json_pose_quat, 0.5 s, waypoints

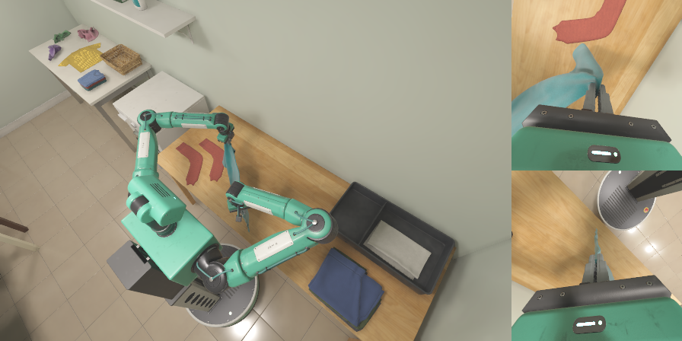R 336 -83 321, -1 -1 -100, -81 59 0, 3. L 605 287 322, 14 14 -98, 95 26 17, 6. Base. Camera 99 -501 1415, 35 41 -84, 66 -74 -8
{"right": {"position": [0.336, -0.083, 0.321], "rotation": [0.006, 0.454, -0.891, 0.001], "gripper": 0.003}, "left": {"position": [0.605, 0.287, 0.322], "rotation": [0.014, 0.601, 0.793, 0.099], "gripper": 0.006}, "base": [0.000, 0.000, 0.000]}

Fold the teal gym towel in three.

{"right": {"position": [0.338, -0.074, 0.284], "rotation": [0.008, 0.469, -0.883, -0.014], "gripper": 0.000}, "left": {"position": [0.598, 0.305, 0.284], "rotation": [0.013, 0.601, 0.793, 0.094], "gripper": 0.007}}
